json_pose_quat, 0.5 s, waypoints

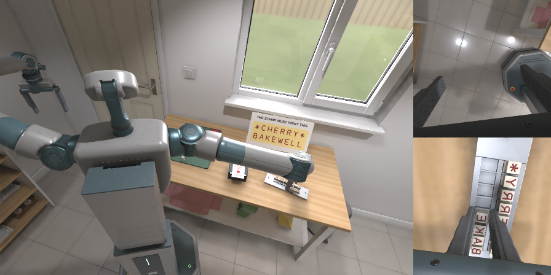R 95 -845 37, 0 1 -100, 79 -61 0, 24. L 475 439 457, 0 0 -100, 0 -100 0, 128. Base. Camera -543 -174 1112, 72 -16 -67, -18 -98 4
{"right": {"position": [0.095, -0.845, 0.037], "rotation": [0.003, -0.898, -0.439, -0.004], "gripper": 0.024}, "left": {"position": [0.475, 0.439, 0.457], "rotation": [0.000, -1.000, 0.000, 0.001], "gripper": 0.128}, "base": [0.000, 0.000, 0.000]}

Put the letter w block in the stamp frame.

{"right": {"position": [0.140, -0.792, 0.093], "rotation": [0.000, -0.854, -0.520, -0.003]}, "left": {"rotation": [0.000, -1.000, 0.000, 0.000]}}
